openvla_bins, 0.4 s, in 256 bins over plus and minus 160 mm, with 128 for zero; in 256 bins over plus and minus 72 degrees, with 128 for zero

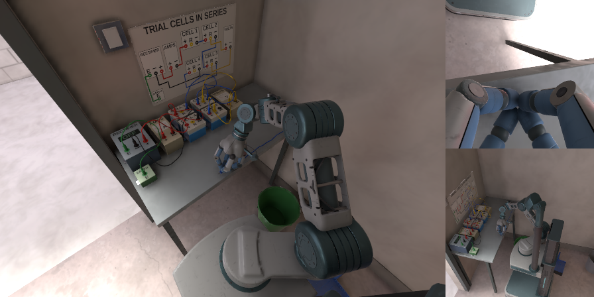R 6 80 802, -34 79 52, -94 -31 -15, 3, tips 0 -13 156, 10 0 154, 0 9 154, -13 0 156. Base. Head -34 50. Camera 697, 0 -64 -77

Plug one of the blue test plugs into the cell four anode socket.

125 107 108 134 125 126 0 128 142 116 109 128 108 128 109 108 147 128 107 128 128 128 128 128
